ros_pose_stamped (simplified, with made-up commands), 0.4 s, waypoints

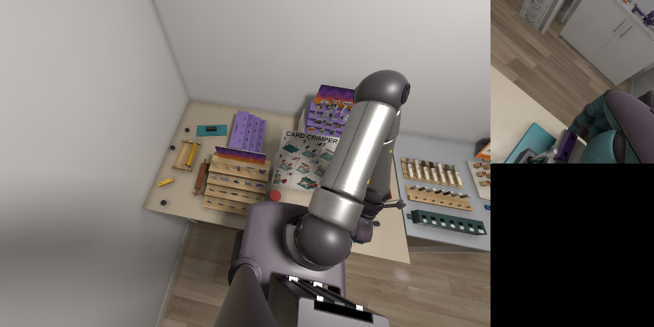R 152 -260 75, 0 -1 -100, -100 -10 0, 20, tips 15 22 124, 15 68 126, 7 45 62, -10 42 56, -22 42 51. Base. Camera 2 165 881, 42 8 -90, 19 -98 0
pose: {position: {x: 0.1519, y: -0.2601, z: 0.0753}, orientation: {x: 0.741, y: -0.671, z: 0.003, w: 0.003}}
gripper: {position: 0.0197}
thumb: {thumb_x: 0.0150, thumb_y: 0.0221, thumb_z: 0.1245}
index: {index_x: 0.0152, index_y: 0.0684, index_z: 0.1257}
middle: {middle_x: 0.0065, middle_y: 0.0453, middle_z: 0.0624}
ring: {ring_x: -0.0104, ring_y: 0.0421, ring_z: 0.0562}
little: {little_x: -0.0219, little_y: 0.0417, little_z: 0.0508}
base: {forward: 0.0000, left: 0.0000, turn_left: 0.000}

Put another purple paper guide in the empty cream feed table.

pose: {position: {x: 0.1520, y: -0.2601, z: 0.0750}, orientation: {x: 0.741, y: -0.671, z: 0.003, w: 0.002}}
gripper: {position: 0.0233}
thumb: {thumb_x: 0.0150, thumb_y: 0.0188, thumb_z: 0.1245}
index: {index_x: 0.0155, index_y: 0.0718, index_z: 0.1257}
middle: {middle_x: 0.0066, middle_y: 0.0445, middle_z: 0.0629}
ring: {ring_x: -0.0104, ring_y: 0.0412, ring_z: 0.0562}
little: {little_x: -0.0215, little_y: 0.0417, little_z: 0.0506}
base: {forward: -0.0005, left: 0.0006, turn_left: 0.000}
